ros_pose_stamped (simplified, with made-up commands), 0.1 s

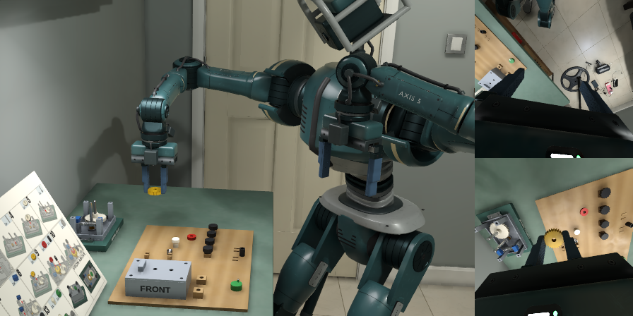R 421 -301 146, 0 0 -100, -73 68 0, 34. L 307 249 314, 0 0 -100, 0 100 0, 110. Base. Camera 1094 943 671, -58 -76 -30, -80 59 3
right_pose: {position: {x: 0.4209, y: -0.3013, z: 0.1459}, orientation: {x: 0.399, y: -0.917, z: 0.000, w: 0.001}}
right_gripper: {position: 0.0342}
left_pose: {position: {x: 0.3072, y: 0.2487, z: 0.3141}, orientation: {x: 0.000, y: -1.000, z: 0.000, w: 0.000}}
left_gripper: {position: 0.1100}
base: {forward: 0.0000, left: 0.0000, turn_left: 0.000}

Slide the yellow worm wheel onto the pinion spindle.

right_pose: {position: {x: 0.4693, y: -0.3291, z: 0.1510}, orientation: {x: 0.406, y: -0.914, z: 0.003, w: 0.001}}
right_gripper: {position: 0.0003}
left_pose: {position: {x: 0.3076, y: 0.2486, z: 0.3141}, orientation: {x: 0.000, y: -1.000, z: 0.000, w: 0.000}}
base: {forward: -0.0001, left: -0.0002, turn_left: 0.000}
